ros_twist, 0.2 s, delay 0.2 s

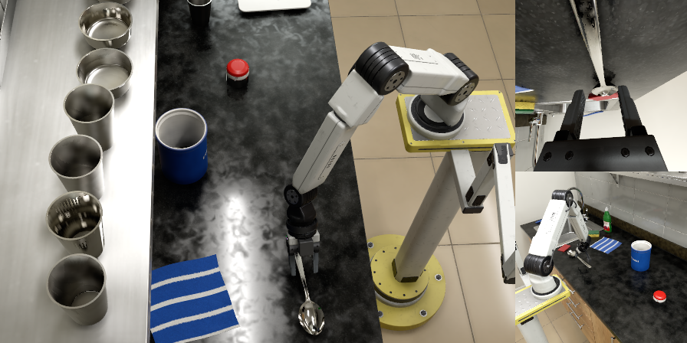R 445 323 54, -6 58 -81, -99 -10 0, 40. Camera 639 956 1476, -6 -53 -84, -100 6 4

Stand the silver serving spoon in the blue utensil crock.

twist: {linear: {x: -0.001, y: 0.018, z: -0.061}, angular: {x: 0.00, y: 0.00, z: 0.00}}
gripper: {position: 0.040}
